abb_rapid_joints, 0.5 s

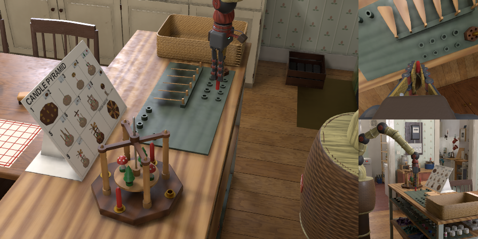R joints 36 21 32 82 0 45 -17, 526 -359 140, 0 0 -100, -32 -95 0, 11. Torso joints 310. Base. Camera 365 1044 907, 18 -80 -57, -97 -23 2
MoveAbsJ [36.0,21.0,31.7,82.1,-0.2,44.7,-17.1], vmax, fine, tool0;
g_MoveTo 11.3;
Set_torso [309.9];
Set_base [0.0,0.0,0.0];

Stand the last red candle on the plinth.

MoveAbsJ [25.6,7.8,36.6,97.1,-0.2,38.2,-5.2], vmax, fine, tool0;
g_MoveTo 0.1;
Set_base [-0.1,0.0,0.0];
